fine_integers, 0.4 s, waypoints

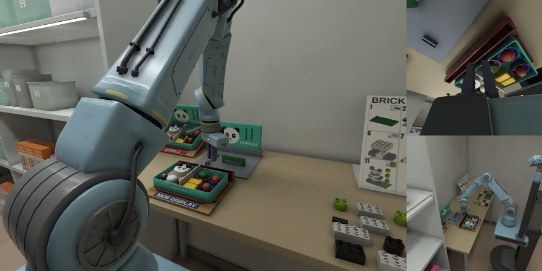R 551 84 84, 1 0 -100, -57 -82 -1, 13. Base. Camera -58 -221 367, 84 46 -30, 47 -88 -3
55081,8423,8387,-29931,9350,-152,1300,0,0,0

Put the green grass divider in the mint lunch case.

61643,6272,8028,-26801,16373,-137,1353,2,1,0
